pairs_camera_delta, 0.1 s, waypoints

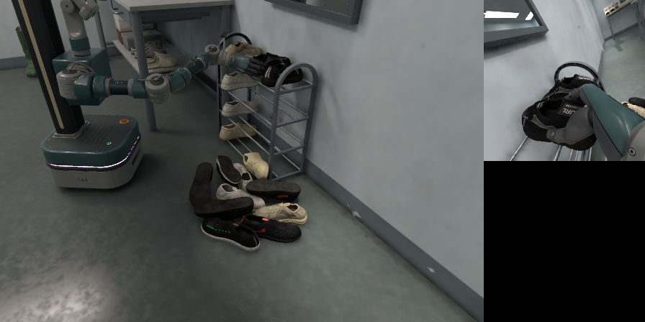R 80 -454 1529, 81 4 59, 53 39 -75, 58, tips 24 8 126, 21 80 129, 2 82 127, -15 81 123, -34 86 110. Base. Camera 1057, 2 -82 -57

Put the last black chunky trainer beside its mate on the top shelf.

position x=+7 y=+6 z=+8 rotation rx=-0.8 ry=-0.8 rz=+1.1 grip=-14 thumb thumb_x=-6 thumb_y=+33 thumb_z=-5 index index_x=+0 index_y=-6 index_z=+0 middle middle_x=+2 middle_y=-15 middle_z=-3 ring ring_x=+2 ring_y=-16 ring_z=-2 little little_x=+0 little_y=+0 little_z=+0 | base forward=+0 left=+0 turn_left=+0.0
